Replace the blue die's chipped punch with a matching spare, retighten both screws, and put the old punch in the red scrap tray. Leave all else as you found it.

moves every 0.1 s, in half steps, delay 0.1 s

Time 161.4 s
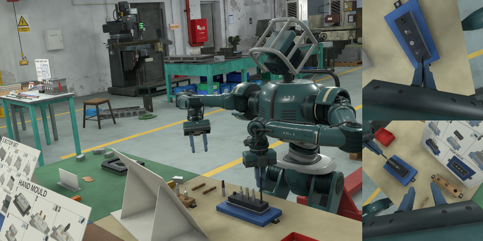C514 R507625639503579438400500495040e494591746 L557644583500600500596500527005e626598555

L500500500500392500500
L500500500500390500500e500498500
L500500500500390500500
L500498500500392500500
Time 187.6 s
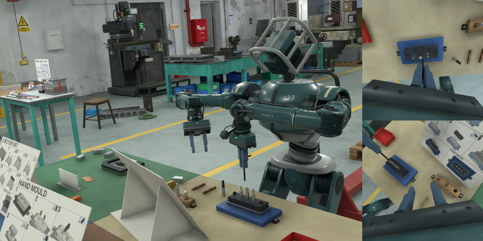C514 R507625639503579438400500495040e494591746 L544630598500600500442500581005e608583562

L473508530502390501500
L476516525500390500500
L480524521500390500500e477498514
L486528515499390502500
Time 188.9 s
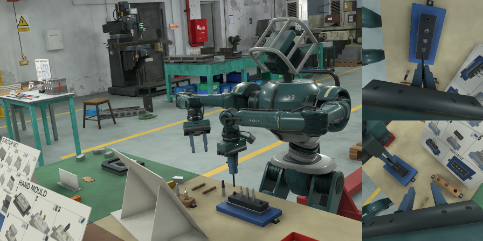C514 R507625639503579438400500495040e494591746 L536639606500600500422500438005e600585566

hold
L500504500500526500500
L500508500502552501500e504500498
L502510501502564501500
L500510500500566500500
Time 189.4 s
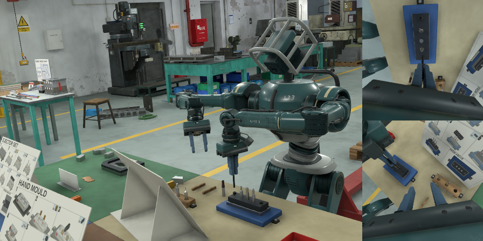C514 R507625639503579438400500495040e494591746 L536640606500600501406500465005e600586566

L500512500500566500500
L499512502500564500500
L499510502500564500500
L500510500500560500500
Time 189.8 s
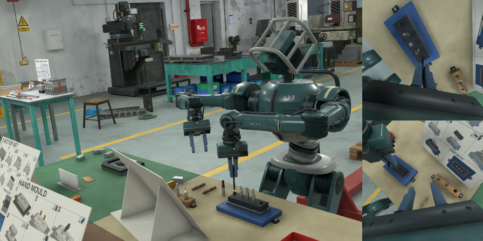C514 R507625639503579438400500495040e494591746 L536643606500600500401500513005e600588566

L500508500500538500500
L500508500
L500508500500502500500
L500508500
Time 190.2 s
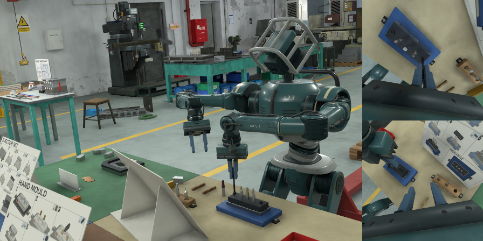C514 R507625639503579438400500495040e494591746 L536644606500600500404500530005e600589566

L500508500
L500506500
L500504500
hold
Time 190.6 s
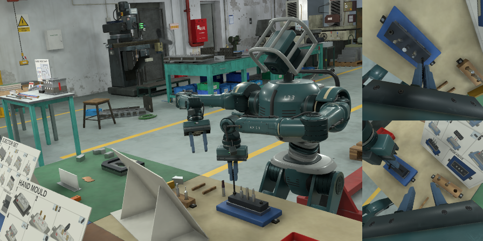C514 R507625639503579438400500495040e494591746 L536646606500600500404500529005e600590566

hold
hold
L500500500500544500500e500494500
L500500500500590500500
L499500502500608500500
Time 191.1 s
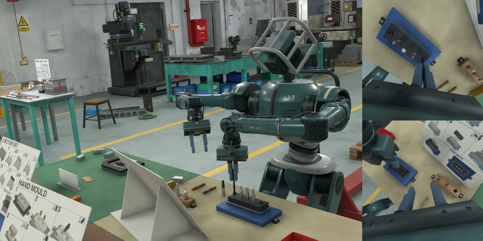C514 R507625639503579438400500495040e494591746 L536646606500600500413500550005e600590566

L499500502500608500500
L499500502500608500500e500500500
L499500502500608500500
L501500503500608500500
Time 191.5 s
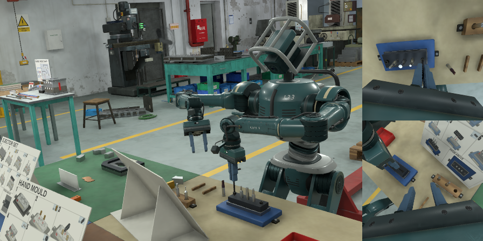C514 R507625639503579438400500495040e494590746 L536646606500600500476500597005e600590566

Re500502500 L501500503500608500500e499498502
L502500501501608498500
L502500501501608498500
L502500501500608500500
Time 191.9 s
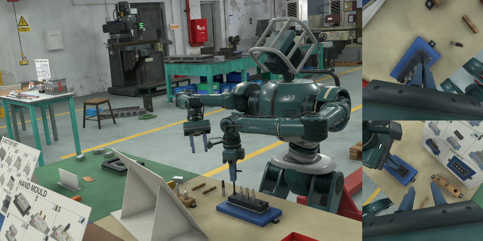C514 R507625639503579438400500495040e494591746 L536646607500600500553500585005e600591566

L502500501500608500500e500500500
L502500501500610500500
L502500501498610499500
L502500501498608499500e500500500
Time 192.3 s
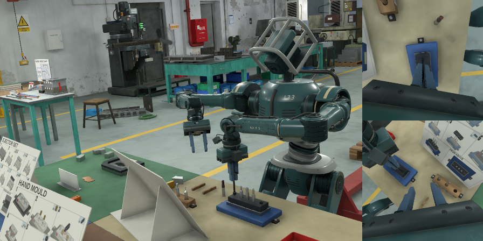C514 R507625639503579438400500495040e494590746 L536646607499600500598501520005e600591566

L502500501501608498500
L503500499501608498500
L503500499501608498500e503496499
L503500499500608500500
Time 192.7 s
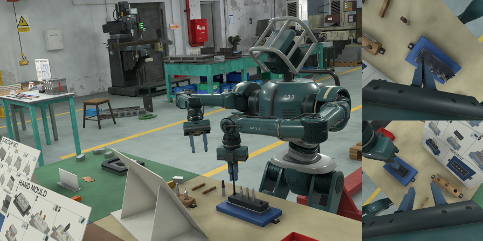C514 R507625639503579438400500495040e494590746 L536646607500600500588500452005e600591566

L503500499500608500500
L501500498501608498500
L501500498499608497500e500500500
L501500498498610499500
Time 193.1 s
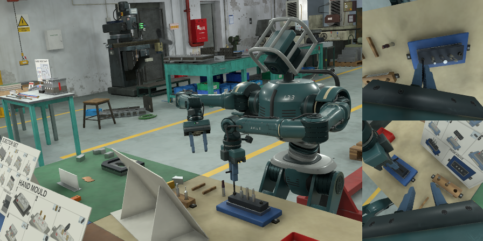C514 R507625639503579438400500495040e494591746 L536646606500600500517501401005e600591566

L501500498500600500500
L501494498501556498500
L500488500500502500500
L502488501498448499500e500488500
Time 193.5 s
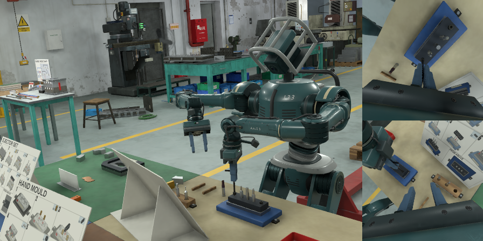C514 R507625639503579438400500495040e494590746 L537646606500600501463500407005e600592566

L500494500500410500500e500490500
L497500501500394500500
L500500500500392500500
L500500500500392500500e499494502
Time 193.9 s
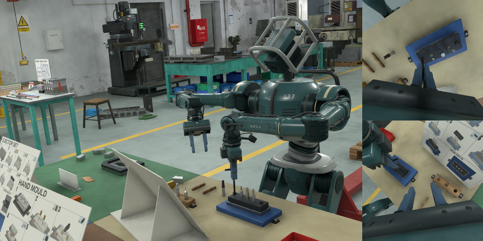C514 R507625639503579438400500495040e494590746 L537644606500600500527500404005e600590566

L500500500500392500500
L498498499500392500500
L498498499500392500500
L500502500500390500500e500496500
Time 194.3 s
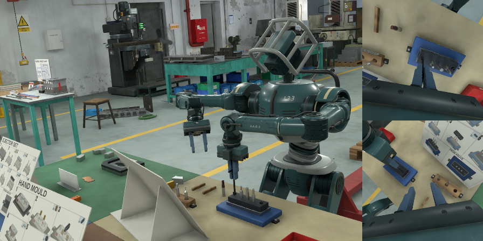C514 R507625639503579438400500495040e494591746 L536644606500600500588500453005e600590566

L500500500500390500500
L500498500500392500500
L500500500500392500500
L500500500500392500500e500496500
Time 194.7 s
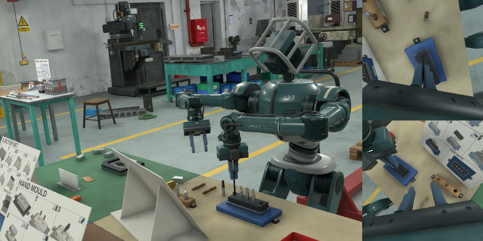C514 R507625639503579438400500495040e494591746 L536644606500600500595500531005e600590566

L500500500500390500500
L500500500500392500500
L500500500500392500500e500496500
L500500500500392500500
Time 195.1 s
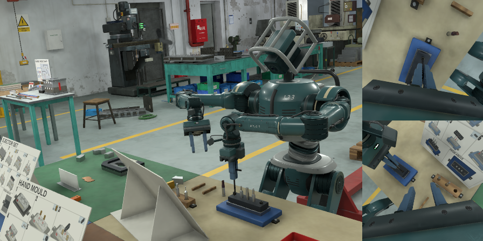C514 R507625639503579438400500495040e494590746 L536644606500600500543500590005e600589566

L500500500500390500500e499490502
L500500500500390500500
L500498500500392500500
L500498500500392500500
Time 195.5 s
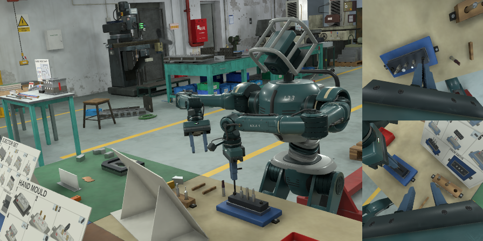C514 R507625639503579438400500495040e494591746 L536644606500600500464500593005e600588566

L500500500500392500500
L500500500500390500500e500494500
L500500500500390500500
L500500500499392502500
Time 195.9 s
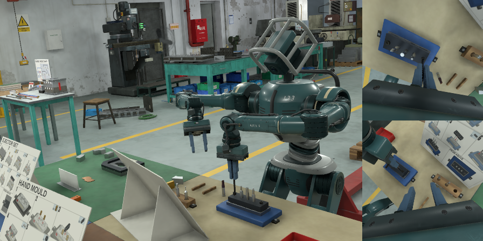C514 R507625639503579438400500495040e494591746 L536644606500600500408500538005e600587566

L500502500499398502500e500496500
L500502500500436500500
L500502500500476500500
L500508500
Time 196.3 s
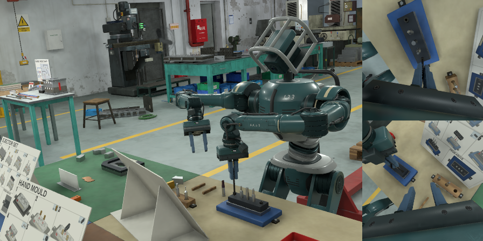C514 R507625639503579438400500495040e494590746 L536644606500600500402500481005e600587566

L500510500
hold
L500502500
hold
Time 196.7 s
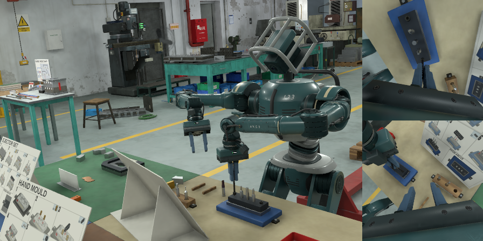C514 R507625639503579438400500495040e494590746 L536646606500600500402500480005e600587566

hold
L500500500500546500500
L500500500500590500500
L500500500500608500500e500502500
L500500500501610498500
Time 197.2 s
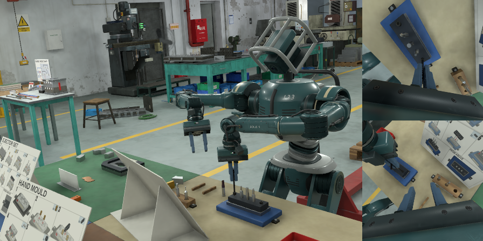C514 R507625639503579438400500495040e494590746 L536646606499600500403499523005e600588566

L500500500501610498500
L499500502498610499500e496502502
L499500502498610499500
L499500502500612500500e500500500
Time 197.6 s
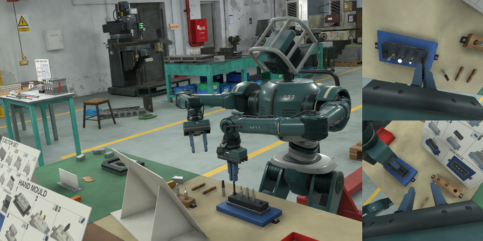C514 R507625639503579438400500495040e494590746 L536646606500600500441500581005e600589566

L500500500501610498500
L502500501501610498500
L502500501500610500500e500502500
L502500501500610500500
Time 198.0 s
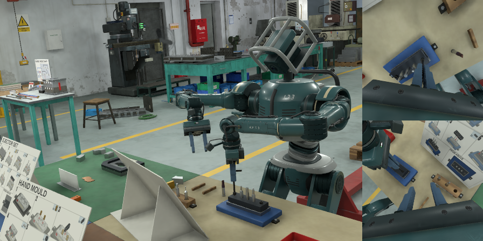C514 R507625639503579438400500495040e494590746 L536646606500600500530500596005e600590566

L502500501500610500500
L502500501499612497500e500500500
L502500501499612497500
L502500501500610500500
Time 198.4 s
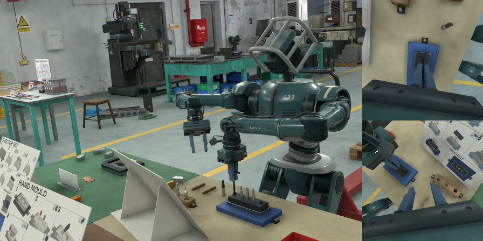C514 R507625639503579438400500495040e494590746 L536646607500600500590500543005e599590566

Re500502500 L502500501500610500500e503498499
L503500499500610500500
L503500499499610497500
L503500499501610498500
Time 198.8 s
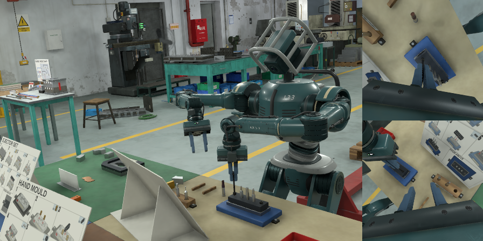C514 R507625639503579438400500495040e494590746 L536646607499600500596501473005e600590566

L503500499501612498500e500500500
L503500499500612500500
L503500499498610499500
L501500498499610497500e500500500
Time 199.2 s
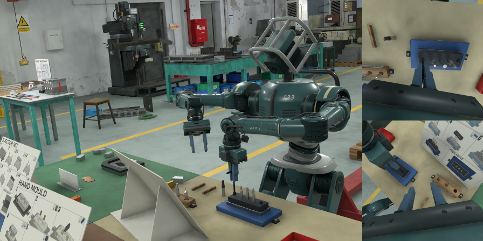C514 R507625639503579438400500495040e494590746 L537646607499600500546500411005e600590566

Re498508499 L501500498501610498500
L501500498501602498500
L500494500500558500500
L500488500500504500500
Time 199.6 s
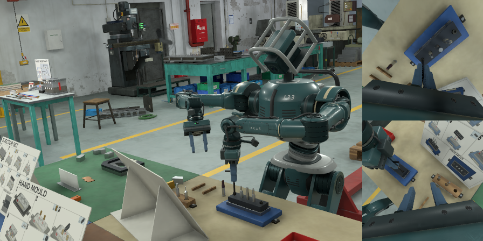C514 R507625639503579438400500495040e494591746 L536646606500600500463500407005e600591566

L502488501500448500500e500488500
L500494500500410500500e500490500
L498500499500394500500
L498500499500392500500e499494502
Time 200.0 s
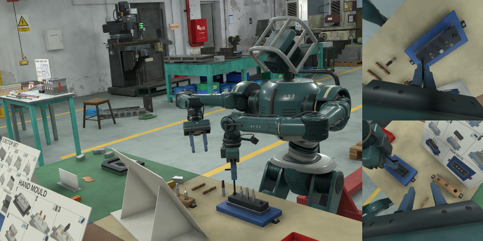C514 R507625639503579438400500495040e494590746 L537644606500600500506500400005e600590566

L500500500500392500500
L500498500500392500500
L500498500500392500500
L498500499500392500500e500494500
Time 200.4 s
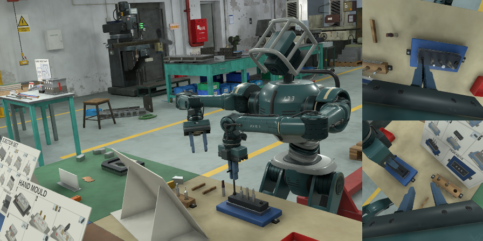C514 R507625639503579438400500495040e494592746 L537644606500600500576500435005e600589566

L498500499500392500500
L500500500500392500500
L500502500500392500500
L500500500500390500500e500496500
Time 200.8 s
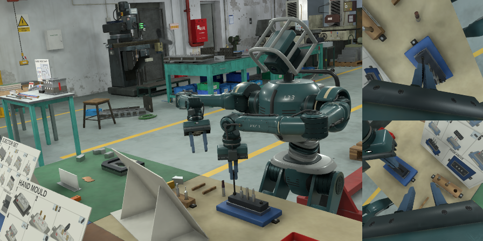C514 R507625639503579438400500495040e494591746 L536644606500600500599500510005e600589566

L500500500500390500500
L500500500500392500500
L500500500500392500500e499492502
L500500500500390500500
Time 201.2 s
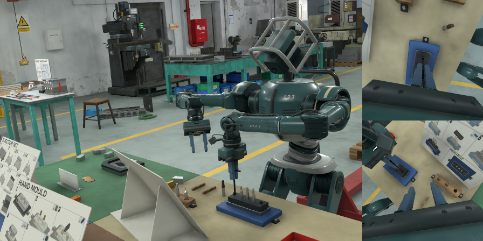C514 R507625639503579438400500495040e494591746 L536644606500600500561500579005e600588566

L500498500500390500500
L500500500502392501500
L500500500500392500500e504494498
L500500500500390500500
